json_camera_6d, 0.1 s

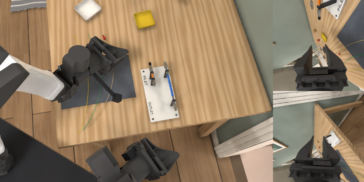R 96 177 723, 65 -45 61, -48 37 79, 30. L -44 -115 886, 57 -57 59, -41 42 81, 43. Camera 912, -1 -33 -94
{"right": {"position": [0.096, 0.177, 0.723], "rotation": [0.584, 0.811, -0.027, -0.484, 0.375, 0.790], "gripper": 0.030}, "left": {"position": [-0.044, -0.115, 0.886], "rotation": [0.710, 0.704, -0.004, -0.412, 0.420, 0.809], "gripper": 0.043}}

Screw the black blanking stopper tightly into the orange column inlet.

{"right": {"position": [0.096, 0.177, 0.723], "rotation": [0.584, 0.812, -0.027, -0.484, 0.375, 0.791], "gripper": 0.030}, "left": {"position": [-0.048, -0.115, 0.886], "rotation": [0.709, 0.705, 0.003, -0.427, 0.426, 0.798], "gripper": 0.045}}
